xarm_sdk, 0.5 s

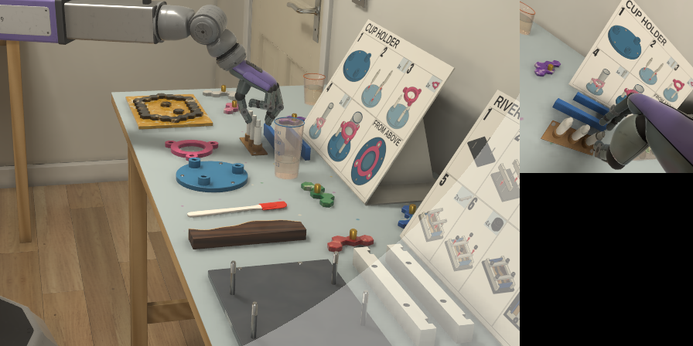R 804 -120 78, 0 -1 -100, 100 5 0, 27, tips 15 27 122, 24 68 123, 6 69 123, -9 31 79, -18 32 71. Base. Camera 818 -1889 659, 0 93 -37, 100 2 4
arm.set_servo_cartesian([803.6, -119.6, 78.2, 179.8, 0.3, 92.7])
arm.set_gripper_position(244)
arm.move_thumb(15.0, 26.7, 121.8)
arm.move_index(24.0, 68.2, 123.2)
arm.move_middle(6.0, 68.6, 123.1)
arm.move_ring(-8.7, 31.2, 78.5)
arm.move_little(-18.2, 31.9, 70.8)
base.move(0.0, 0.0, 0.0)

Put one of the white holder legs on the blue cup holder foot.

arm.set_servo_cartesian([803.9, -120.3, 52.5, 179.8, 0.3, 92.7])
arm.set_gripper_position(242)
arm.move_thumb(14.9, 26.9, 121.9)
arm.move_middle(5.9, 68.6, 123.4)
arm.move_ring(-8.8, 31.0, 77.8)
arm.move_little(-17.5, 32.2, 70.5)
